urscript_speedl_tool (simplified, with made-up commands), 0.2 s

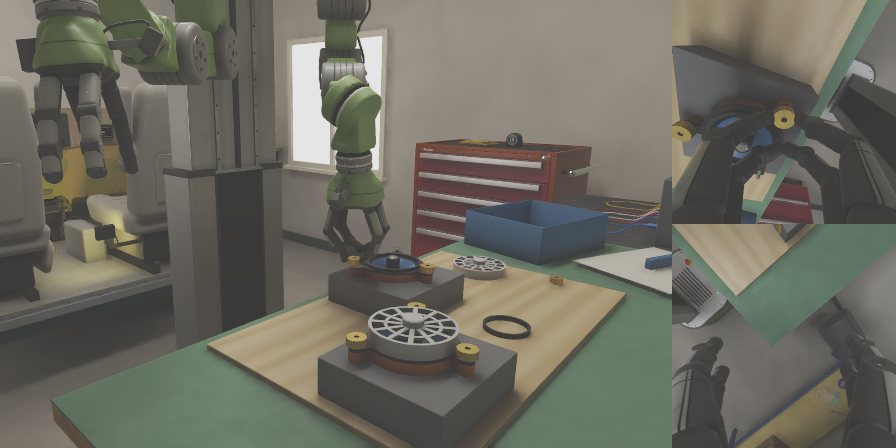R -257 67 536, 13 99 -9, 17 -11 -98, 126, tips 18 -74 147, 18 74 147, -18 74 147, -18 -74 147. L 41 251 839, 7 98 16, -91 -1 42, 18, tips 19 17 146, 18 -17 146, -18 -7 143, -18 5 142. Base. Camera 351, 0 23 97, 100 -1 0

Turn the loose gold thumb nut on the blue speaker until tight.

right: speedl(in_tool([0.000, 0.000, 0.000, 0.00, 0.00, 0.00]), a=5)
right: rq_move(0)
right: set_thumb([0.000, 0.000, 0.000])
right: set_index([0.000, 0.000, 0.000])
right: set_middle([0.000, 0.000, 0.000])
right: set_ring([0.000, 0.000, 0.000])
left: speedl(in_tool([0.009, -0.034, 0.001, 0.36, 0.00, 2.10]), a=5)
left: rq_move(247)
left: set_thumb([0.000, 0.000, 0.000])
left: set_index([0.000, 0.000, 0.000])
left: set_middle([0.000, 0.000, 0.000])
left: set_ring([0.000, 0.000, 0.000])
set_base([0.000, 0.000, 0.00])
